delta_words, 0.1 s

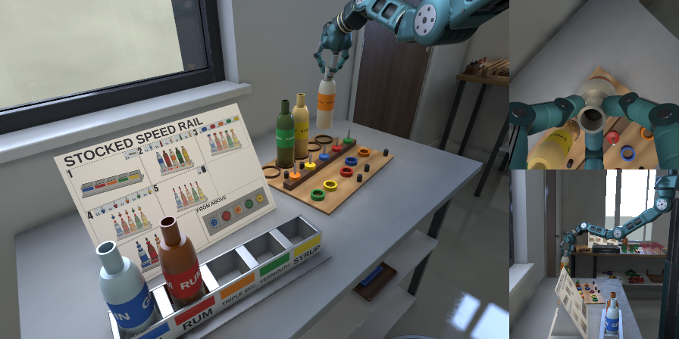R 237 232 986, -4 93 38, 79 26 -56, 20, tips 0 -19 151, 15 9 151, -16 9 150. Base. Camera 503, -3 52 85, 100 6 0

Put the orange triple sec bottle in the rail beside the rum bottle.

R left 4 up 39 near 34 ccw 3 close 15t500511495i486492493m512493493 B500500500
